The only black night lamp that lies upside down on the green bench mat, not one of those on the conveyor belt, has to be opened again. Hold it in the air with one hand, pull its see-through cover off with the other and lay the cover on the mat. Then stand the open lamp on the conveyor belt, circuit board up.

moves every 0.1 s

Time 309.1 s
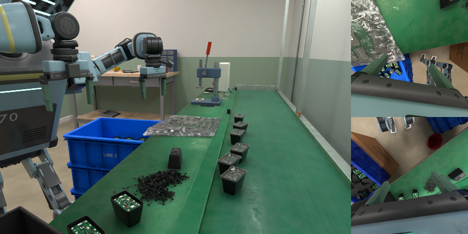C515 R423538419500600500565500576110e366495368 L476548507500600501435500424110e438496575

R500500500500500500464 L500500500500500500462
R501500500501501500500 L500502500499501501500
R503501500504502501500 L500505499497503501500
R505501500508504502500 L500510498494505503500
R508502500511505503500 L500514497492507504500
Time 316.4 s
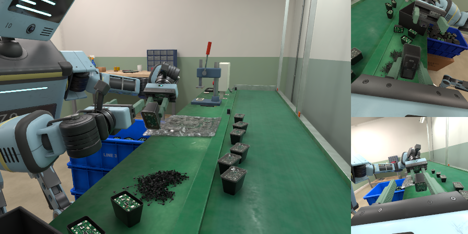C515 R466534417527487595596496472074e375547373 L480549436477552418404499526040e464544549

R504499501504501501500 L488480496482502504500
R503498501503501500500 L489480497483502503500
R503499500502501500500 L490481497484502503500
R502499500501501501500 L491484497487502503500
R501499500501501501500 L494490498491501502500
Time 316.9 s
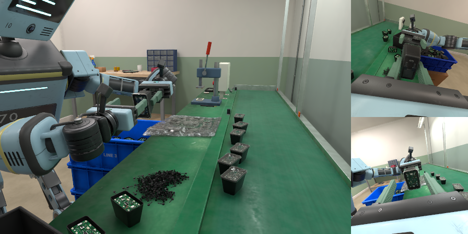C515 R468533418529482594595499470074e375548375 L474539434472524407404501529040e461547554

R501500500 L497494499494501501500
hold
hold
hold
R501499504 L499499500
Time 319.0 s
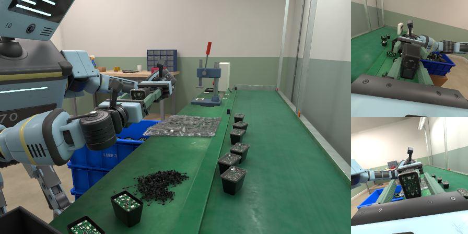C515 R472531430529480594595497470074e379548380 L473537434471519406405502530040e460548554

hold
R500499500500500500467
hold
hold
hold
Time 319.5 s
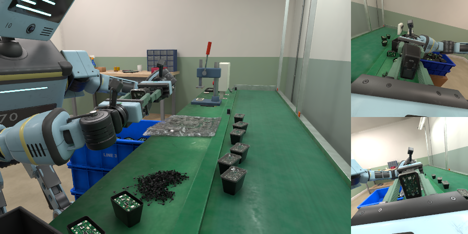C515 R472531430529480594595497470051e379548380 L473537434471519406405502530040e460548554

hold
hold
L500500500500500500530
hold
hold
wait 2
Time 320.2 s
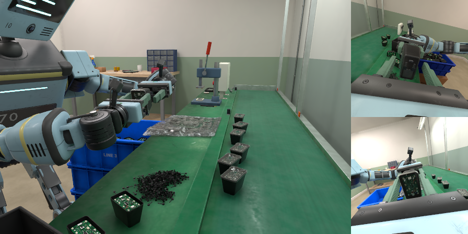C515 R472531430529480594595497470051e379548380 L473537434471519406405502530070e460548554

hold
R499501499498500500500 L499502499501500500500
R498504498496499500500 L498505497503499499500
R497507497492498501500 L495510494507498497500
R495510496488498502500 L493515491511496495500
R494512493485497502500 L493518488514495494500
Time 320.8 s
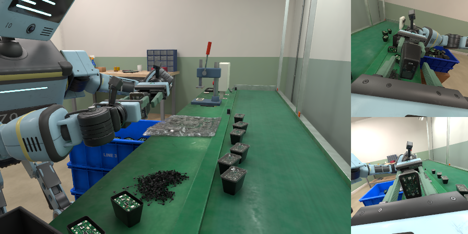C515 R470534428527492596596495472051e378545378 L471541431475529408404503527070e462546553

R493514492483496502500 L492518488516495494500
R493514491482496503500 L492518488516494494500
R493515491482496503500e499479494 L493518488516494495500
R493514491482496502500 L493517488517494496500
R493514491482496502500 L493516489517493496500e512494472
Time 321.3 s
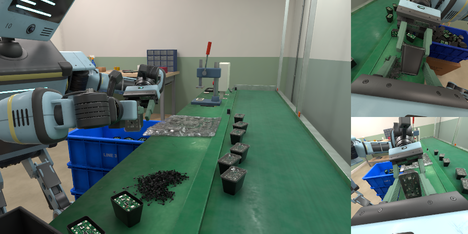C515 R466542424520525595598492482051e379535375 L467551425488558419402506519070e467544542

R493514490483497503500 L493515490517493496500
R492514490483497503500 L493515491517494497500
R493513490482496502500 L493514490517494499500
R493514490482496502500 L493513491517493499500
R493514490482496503500 L492513492517493499500
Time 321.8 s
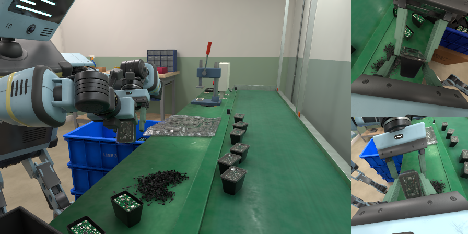C515 R462550419512556582599492491051e379527375 L463559419501581441401507508070e472541523

R492513489483496503500 L492513493517494500500
R493512489483496502500 L492511494516495501500
R493512489483497502500 L492510494516495501500
R494509491486497502500 L493509495513496501500
R496506494491498502500 L495506497509497501500
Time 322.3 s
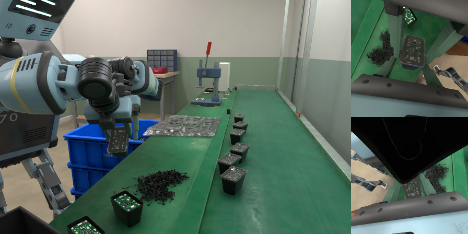C515 R459557413504579561600495500051e379520376 L459565416504595468400505500070e473538505

R499503497495499501500 L498503499505498501500
R499502499
L499501500
R500500500500500500500
hold
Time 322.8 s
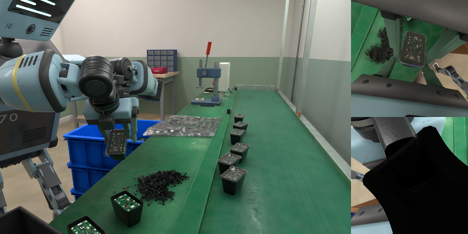C515 R458558412503582557600496501051e380520377 L458566416504596472400504499070e473538502

hold
hold
L500499498501500500461
L500499497
hold
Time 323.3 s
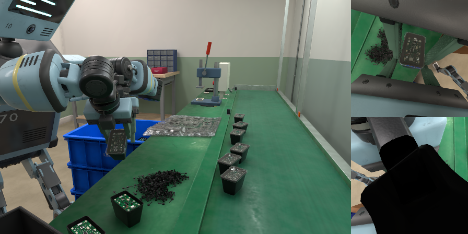C515 R458558412502582557600496501051e380520377 L458566415504596473400504499055e473537501

hold
R500499499
R500497498 L500501500
R500494496 L500502501
R500492494 L501503502
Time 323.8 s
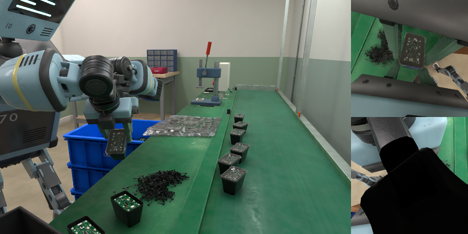C515 R458557412502582557600496501051e380519377 L458566415504596472400504499043e473537501

R500489492 L501505503500500500500
R500487490 L501507504
R499491494 L500503502
R500493496
R500495497 L499501501
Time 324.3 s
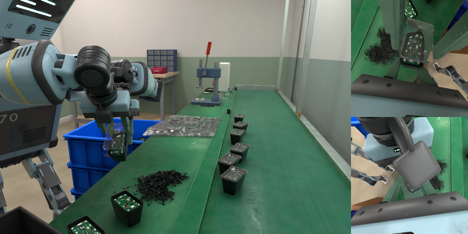C515 R458552408503582557600496501051e380517377 L458568416504596472400504499043e473538502

R500497498
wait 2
R500500500
hold
L500499501
R498503498498499500500 L501498505
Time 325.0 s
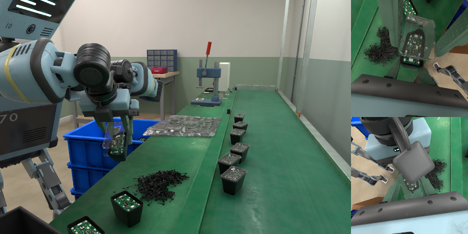C515 R458552407502582557600496501051e380516378 L458568416504596472400504499043e473538503

R496507496496498499500 L502496510499499500500
R494513493493497499500 L508496508498497499500
R491519490491495499500 L516496502496494498500
R489523488489494499500 L526499488494490497500
R488525486487494499500 L534502476492487497500
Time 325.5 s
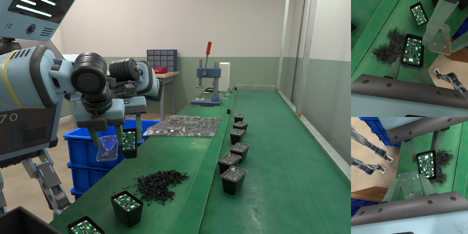C515 R453561402500590543599495510051e377517373 L467566415511594466401507486043e473539507

R487526485486494499500e491497488 L538504469490486496500e498503488
R488525485486493499500 L539504468490485495500e498502487
R488525486486493498500 L539503468490485495500e497503483
R488525486487493498500 L540504467489485495500e496505480
R488524485487494499500 L540504467489485495500
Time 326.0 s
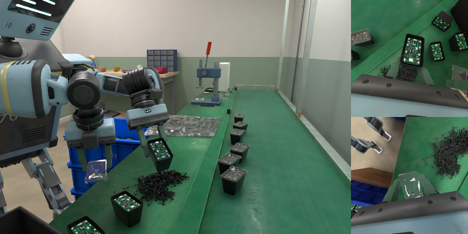C515 R447575394499598518597497524051e372516367 L489569398529585455410509458043e472540498

R488525486487494499500 L540504467490485495500
R490525488488494499500 L540502467490485495500
R492526490491496499500 L540502468490484495500
R494527493494497499500 L540503468489484495500
R497526497497498500500 L539503468489485495500e487498466
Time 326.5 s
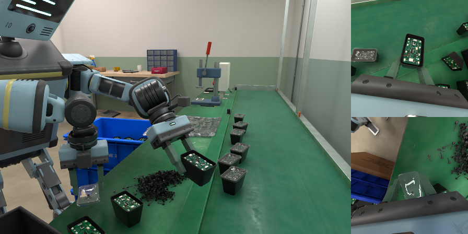C515 R442590389500600500595500532051e370519364 L510571380549573452426505432043e466543482

R499523499 L537504470490486495500
R500519500499500500500 L534505473491487495500
R500513500 L526512479493490496500
R500509500 L518518485495493497500
R500505500 L510519492497496498500
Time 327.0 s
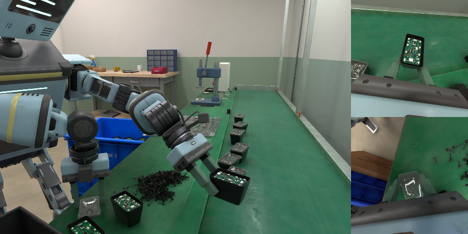C515 R442598389500600500595501532051e371524364 L525578369562563454441500419043e456541463

R500503500 L503515496
L500509499
hold
hold
hold
R500501500500500500512
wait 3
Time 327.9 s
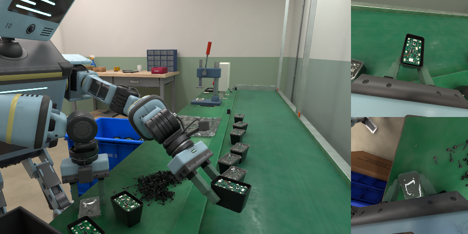C515 R442598389500600500595500532051e371524364 L525581368563563454441500419043e454543461

hold
hold
hold
hold
R500500500 L501502500
R500498500 L501506500
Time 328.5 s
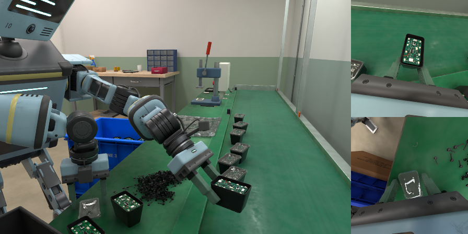C515 R442598389500600500595500532063e371524364 L525581368563563454441500419043e454543461

R500494500 L500513500
R500486500 L499520499500499500500
R500479500 L499523499
R500472500e498481500 L500523500
R500469501 L501521501
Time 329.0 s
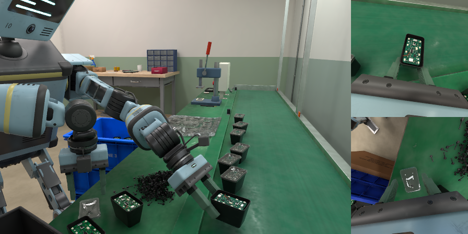C515 R442589389500600500595500532063e370519364 L525592368563563455442500419043e450546458

R500469500 L500515500
R500475500 L499510500
R500482500 L500505500
R501490500 L500503500
hold
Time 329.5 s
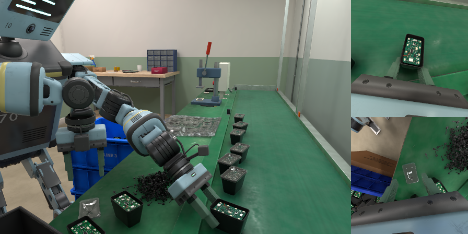C515 R442577389500600500595500532063e369512364 L525596368563563455442500419043e447547455

hold
hold
R500500500
L500500500500500500500
hold
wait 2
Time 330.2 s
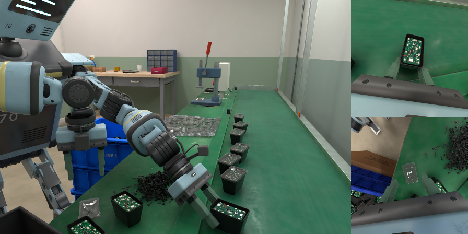C515 R442577389500600500595500532063e369512364 L525596368563563455442500419043e447547455

L500500500500500500514
hold
hold
hold
hold
L499499500
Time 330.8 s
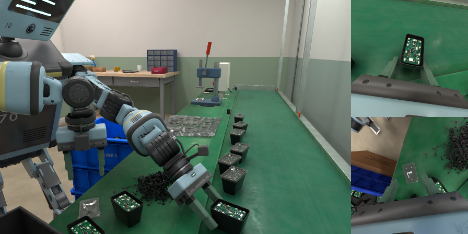C515 R442577389500600500595500532063e369512364 L525596368563563455442500419057e447547455

L497497502
L493493506
L489487509
L485480510
L483475512
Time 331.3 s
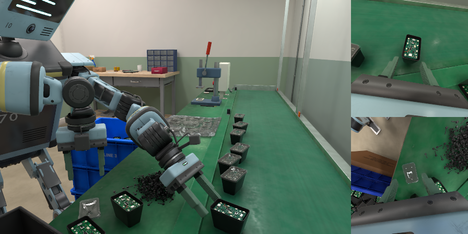C515 R442577389500600500595500532063e369512364 L519589372564563455442500419057e456551467

L482471513
L482470512
L486475509
L491482506e507492509
L495490503
